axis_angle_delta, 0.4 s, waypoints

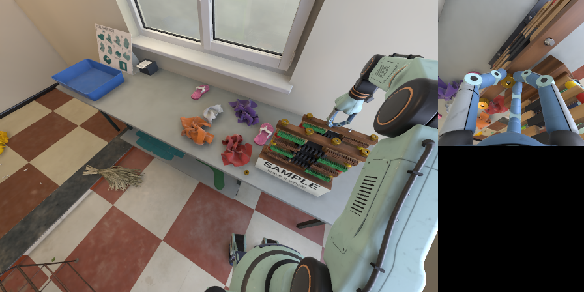R 583 -232 249, 0 -1 -100, -99 14 0, 16, tips 0 -18 146, 9 8 144, -5 17 144. Base. Camera 41 218 774, 54 8 -84, 14 -99 0

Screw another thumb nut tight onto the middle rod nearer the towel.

position: 0.3 0.6 0.1; rotation: 0.97 0.21 -0.15 0.3; gripper: 1.3; thumb: 0.0 -0.1 0.0; index: 0.1 0.1 0.0; middle: -0.1 0.0 0.0
base: 0.0 0.0 0.0
